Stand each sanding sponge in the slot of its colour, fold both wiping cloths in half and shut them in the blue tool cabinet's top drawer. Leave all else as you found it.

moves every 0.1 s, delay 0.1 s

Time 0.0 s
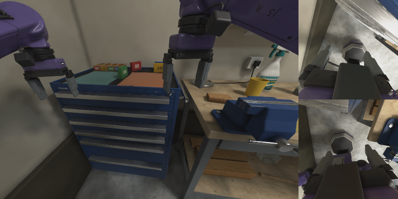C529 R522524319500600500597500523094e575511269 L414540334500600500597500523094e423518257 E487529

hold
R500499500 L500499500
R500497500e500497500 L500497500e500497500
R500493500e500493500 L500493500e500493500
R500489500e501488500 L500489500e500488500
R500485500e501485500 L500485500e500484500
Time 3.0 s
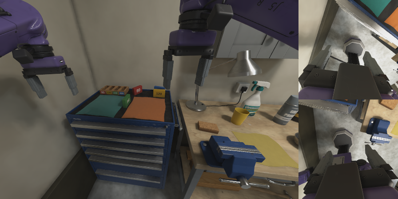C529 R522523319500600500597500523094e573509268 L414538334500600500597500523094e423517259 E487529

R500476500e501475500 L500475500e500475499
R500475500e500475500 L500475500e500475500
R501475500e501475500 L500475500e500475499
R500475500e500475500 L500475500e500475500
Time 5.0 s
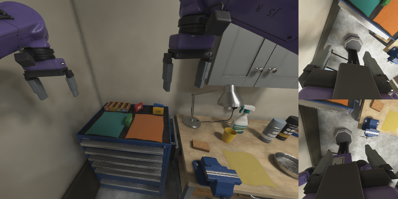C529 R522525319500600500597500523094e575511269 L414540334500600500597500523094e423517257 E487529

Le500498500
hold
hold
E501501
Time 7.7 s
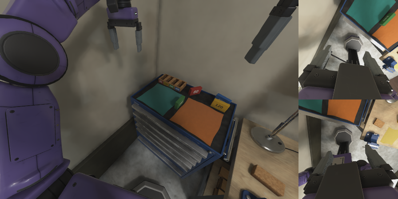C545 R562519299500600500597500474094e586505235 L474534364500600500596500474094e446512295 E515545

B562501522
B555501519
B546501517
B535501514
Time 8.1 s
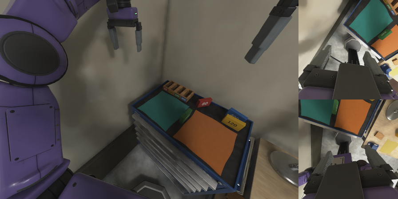C545 R562519299500600500597500474094e585505231 L474534364500600500596500474094e446512293 E515545

B523500508
B511500503
B502500496
B499500489
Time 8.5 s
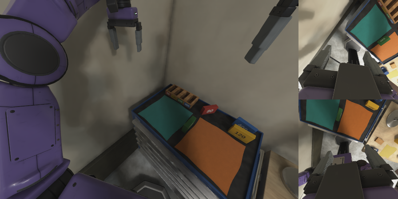C545 R562519299500600500597500474094e585505229 L474534364500600500596500474094e446512291 E515545

B499500480
L502500500 B500500471
R502501502 B500500463
B500500455
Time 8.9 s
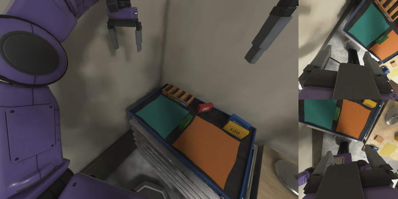C545 R562519299500600500597500474094e586505229 L475534364500600500596500474094e448512293 E515545

R502500499 B500500447
L501498498 B500500440
B500500434
B500500429
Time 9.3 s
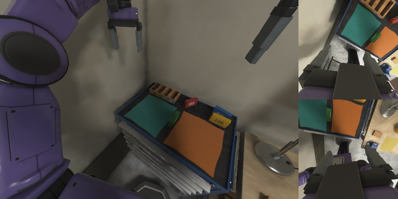C545 R563519299500600500597500474094e586505230 L475534364500600500596500474094e447512293 E515545

L501501500 B500500425
R501500500 B500500421
B500500418
L501499499 B500500415
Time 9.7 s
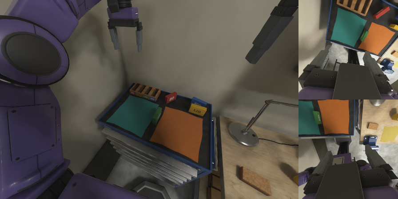C545 R563519299500600500597500474094e586505226 L475534364500600500596500474094e449512293 E515545

B500500414
B500500413
B500500414
B500500416
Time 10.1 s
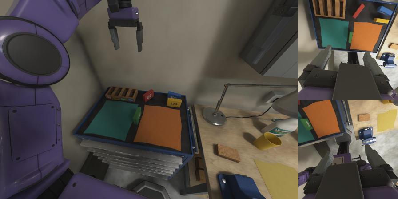C545 R563519299500600500597500474094e586505229 L475534364500600500596500474094e447512293 E515545

B500500419
B500500422
L499499499 B500500426
B500500431
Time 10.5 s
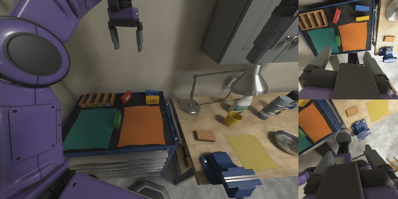C545 R563519299500600500597500474094e586505227 L475534364500600500596500474094e449512294 E515545

R499500500 B500500437
B500500443
B500500450
L498500500 B500500458
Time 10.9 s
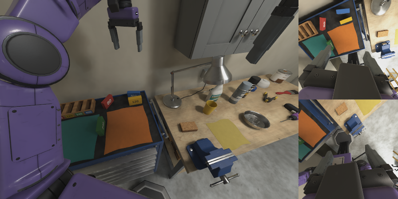C545 R563519299500600500597500474094e586506228 L475534364500600500596500474094e448512293 E515545

B500500467
B500500475
R498500501 B500500483
L498500500
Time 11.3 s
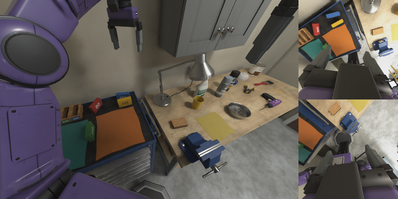C545 R563519299500600500597500474094e585506229 L475534364500600500596500474094e447512293 E515545

R498500501
hold
hold
hold
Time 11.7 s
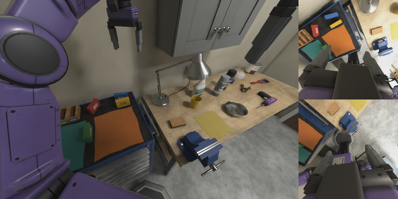C545 R562519299500600500597500474094e586505230 L474534364500600500596500474094e446512292 E515545

hold
L496515502500505500495
L491531505500510500489
L484549507500515500500
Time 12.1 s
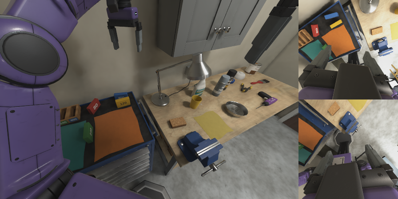C545 R562519299500600500597500474094e585505230 L473539365500600500595500469083e444511291 E515545

L481557509500518500493
L480563509500521500500
L480565510500521500493
L480565509500521500500
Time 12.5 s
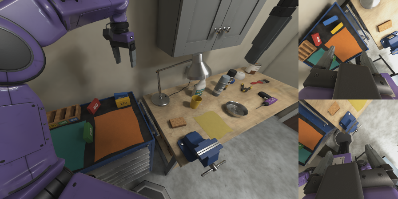C545 R563519299500600500597500474094e586505230 L467558368500600500586500450069e436510291 E515545

L480566510501521500493e473511512
L480565509501522500500
L480566509501522500493
L480565509500521500500
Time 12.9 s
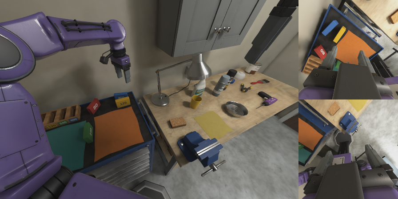C545 R563519299500600500597500474094e586505230 L459585372500600500567500426055e426515296 E515545

L480565510500521500494
L481562510500520500500
L482557509500518500497
L486547507500514500500
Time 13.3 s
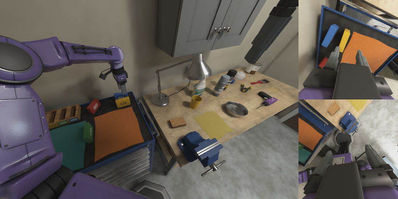C545 R563519299500600500597500474094e586505230 L453605375500600499549500413046e421524303 E515545

L489535505501511500500e489518511
L494519503501506500500
hold
L500501500
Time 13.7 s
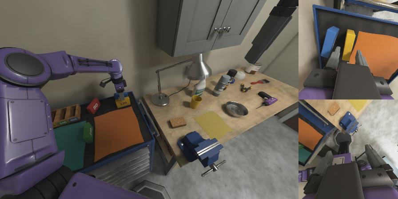C545 R563519299500600500597500474094e585505230 L450617377500600500537500407046e418528306 E515545

hold
L500500500500500500500
L500502500
L500511499
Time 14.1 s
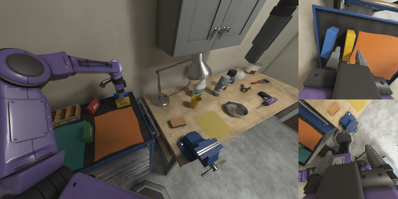C545 R563519299500600500597500474094e585505230 L450617377500600500537500407046e418528306 E515545

L500522499
L500529498
L500528499
L500519499
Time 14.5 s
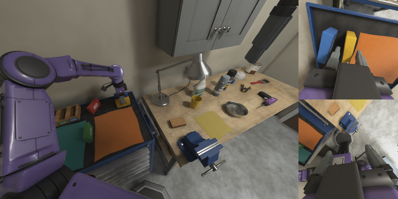C545 R562519299500600500597500474094e585505230 L450626376500600500537500407046e419531309 E515545

hold
hold
L501499499500500500460
L501500500500500500460
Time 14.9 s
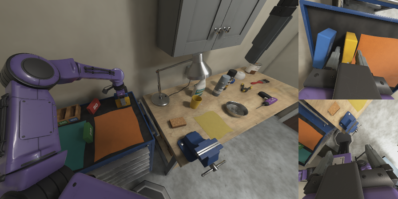C545 R563519299500600500597500474094e585505230 L450628376500600500537500407030e419532310 E515545

L500500500500500500470
hold
L500497500
L500483500
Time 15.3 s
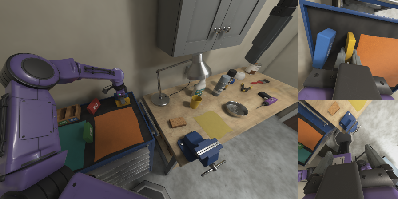C545 R562519299500600500597500474094e585505230 L450627376500600500537500407019e419532309 E515545

L500465500
L499448500
L495443498500498500500
L481454493501492500500
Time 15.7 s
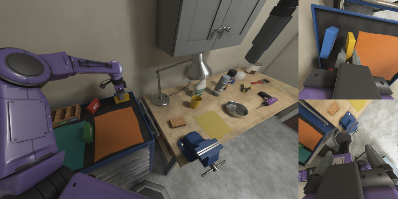C545 R563519299500600500597500474094e585505230 L449612376500600500538500407019e418526304 E515545

L465472489501485500500e477486476
L453488485501480499500
L448496484501478499500
L448499484502478499500
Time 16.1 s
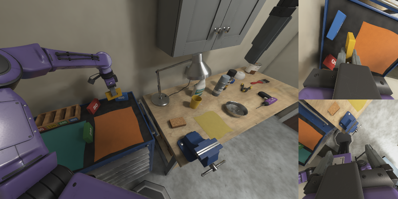C545 R562519299500600500597500474094e586505230 L435605372501600503557501418019e409522295 E515545

L449500484502478500500
L450499483502478500500
L449499483502478500500
L449499484502478499500
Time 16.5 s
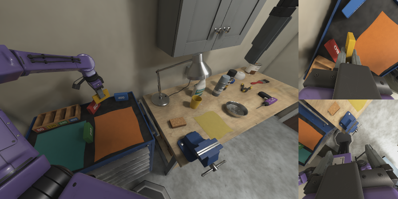C545 R562519299500600500597500474094e585505230 L416604366501600506577503436019e401519286 E515545

L449501484501478499500e496492480
L448500484501478499500e513484486
L448499484502478500500e523480491
L449497484502478500500e522483494
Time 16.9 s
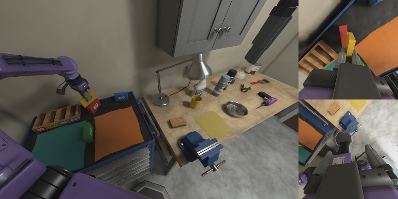C545 R563519299500600500597500474094e586505230 L398605360501600508591502460019e404515279 E515545

L450498484502478500500e515490496
L449499483502478500500e509494498
L448500484502478500500e509496502
L448500483502478500500e511497508
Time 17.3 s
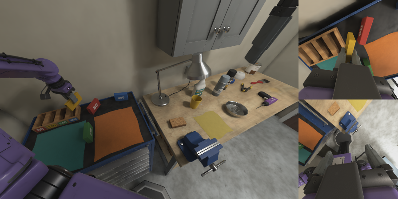C545 R562519299500600500597500474094e586505230 L377604354499599511599502490019e407512278 E515545

L449499484502478499500e513500513
L450499484502478499500e512503517
L450498484502478500500e509506520
L449499484502478500500e505509520
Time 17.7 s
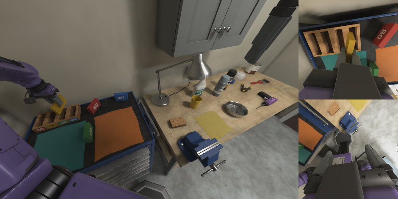C545 R563519299500600500597500474094e585505230 L361604348497599513599501515019e411513284 E515545

L450501484502479500500e496511515
L459509487502483500500
L470519490502487500500
L484527495
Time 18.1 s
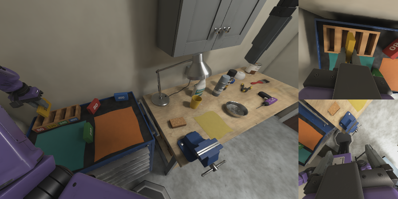C545 R563519299500600500597500474094e586505230 L344608343494599514593500538019e408517288 E515545

L494528497
L500520500
hold
hold
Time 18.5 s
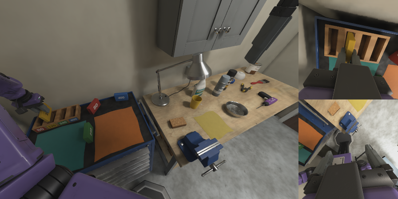C545 R563519299500600500597500474094e586505230 L343614343494599515592500539019e405520290 E515545

hold
L500499499500499500500
hold
L500502500499500500500
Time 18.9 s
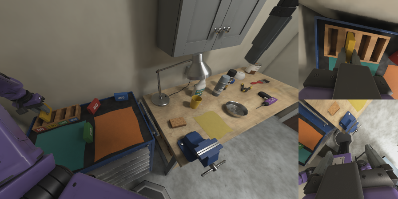C545 R563519299500600500597500474094e586505230 L343614343494599515592500539019e405520290 E515545

L501506500
L502509500498501499500
L502509499497500499500
L501508499495500498500
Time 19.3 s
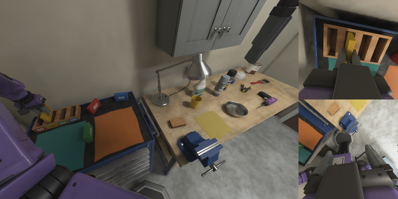C545 R562519299500600500597500474094e586505230 L344617343495599512592500539019e405521291 E515545

L501507499494500497500
L500509500493500497500
L499512501493500497500
L499515502493500497500
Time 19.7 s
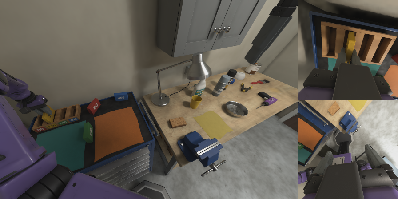C545 R562519299500600500597500474094e585505230 L344620343498600504592500539019e403525295 E515545

L499516503495500498500
L499514502
L499509502
L500504501500500500528
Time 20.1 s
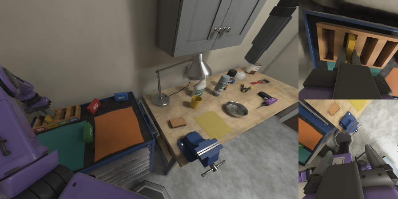C545 R563519299500600500597500474094e586505230 L344625344500600499592500539019e401530298 E515545

L500502501
hold
hold
hold
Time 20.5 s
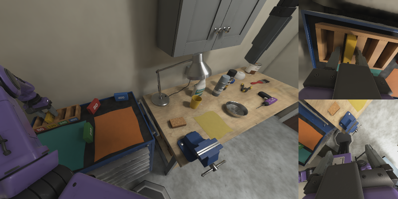C545 R563519299500600500597500474094e586505230 L344626344500600499592500539047e401531298 E515545

hold
hold
hold
L500482500
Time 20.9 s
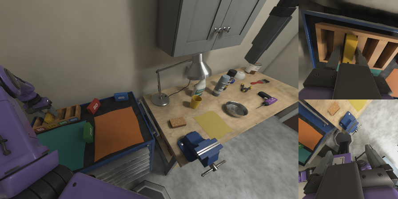C545 R562519299500600500597500474094e585505230 L343626344500600499592500539047e401531298 E515545

L503465501500499500500
L517455508500494500500
L535459515500487500500
L553475525500481500500
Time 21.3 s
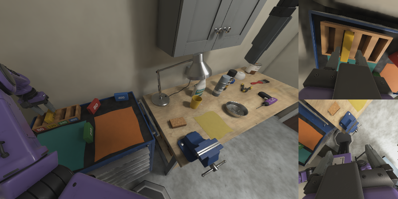C545 R563519299500600500597500474094e586505230 L349613346500600500589500545047e407524297 E515545

L563491530500477500500
L568503533500475500500
L568506534500474499500e548500518
L568506533500474499500e547504517
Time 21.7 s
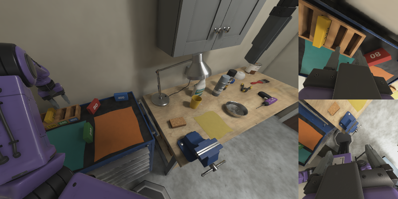C545 R562519299500600500597500474094e585505230 L372611357500600500572501570047e424521301 E515545

L569506532500474499500
L569505532500474500500
L569505533500474500500
L569505533500474500500
